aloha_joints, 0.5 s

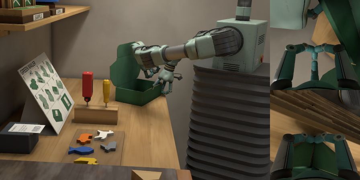R joints 76 42 -101 116 -145 83 128, 469 -167 870, 23 8 -97, -33 94 0, 6, tips 0 -10 129, 7 2 127, -13 10 132. L joints 71 -4 -76 53 -97 68 108, 550 -225 968, -10 -72 -68, 9 68 -73, 0, tips 0 7 132, 7 -5 133, -6 -5 133. Torso joints 427. Base. Camera -312 1636 1438, 45 -85 -27, -88 -48 5
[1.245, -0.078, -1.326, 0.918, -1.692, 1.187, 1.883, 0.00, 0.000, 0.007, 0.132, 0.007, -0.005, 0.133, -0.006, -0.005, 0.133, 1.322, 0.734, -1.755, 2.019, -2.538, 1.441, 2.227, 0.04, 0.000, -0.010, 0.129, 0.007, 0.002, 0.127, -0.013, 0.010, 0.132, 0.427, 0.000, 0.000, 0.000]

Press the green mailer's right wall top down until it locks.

[1.202, -0.026, -1.337, 1.009, -1.749, 1.094, 2.034, 0.00, 0.000, 0.005, 0.131, 0.003, -0.004, 0.130, -0.003, -0.004, 0.131, 1.318, 0.735, -1.756, 2.014, -2.536, 1.437, 2.224, 0.00, 0.000, -0.009, 0.128, -0.001, -0.002, 0.121, -0.005, 0.008, 0.129, 0.426, 0.000, 0.000, -0.001]
